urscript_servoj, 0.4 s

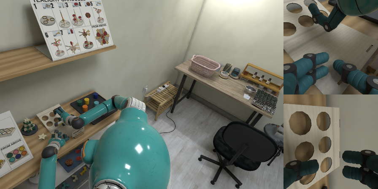R joints 34 54 -47 118 -14 -87 89, 522 -327 880, 81 -43 -39, 35 -17 92, 30, tips 0 -24 130, 12 23 131, -12 23 131. L joints 50 10 -54 82 -126 36 -110, 441 -223 824, 22 -85 -48, -97 -25 -2, 6, tips 0 12 145, 12 -11 147, -12 -11 147. Torso joints 476. Base. Camera -23 463 1807, 2 -80 -60, -97 -16 17
servoj([0.5934, 0.9432, -0.8276, 2.0678, -0.2466, -1.5256, 1.5521]) # right
rq_move(194) # right
set_thumb([0.000, -0.024, 0.130]) # right
set_index([0.012, 0.023, 0.131]) # right
set_middle([-0.012, 0.023, 0.131]) # right
servoj([0.8721, 0.1743, -0.9357, 1.4239, -2.1930, 0.6209, -1.9239]) # left
rq_move(243) # left
set_thumb([0.000, 0.012, 0.145]) # left
set_index([0.012, -0.011, 0.147]) # left
set_middle([-0.012, -0.011, 0.147]) # left
set_torso([0.476])
set_base([0.000, 0.000, 0.0000])

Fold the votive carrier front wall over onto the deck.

servoj([0.6130, 0.9613, -0.7670, 2.1129, -0.0669, -1.5708, 1.4784]) # right
set_middle([-0.012, 0.023, 0.130]) # right
servoj([0.8751, 0.1682, -0.9427, 1.3971, -2.1810, 0.6207, -1.9343]) # left
rq_move(232) # left
set_thumb([0.000, 0.012, 0.146]) # left
set_middle([-0.012, -0.021, 0.151]) # left
set_base([0.000, 0.000, -0.0002])
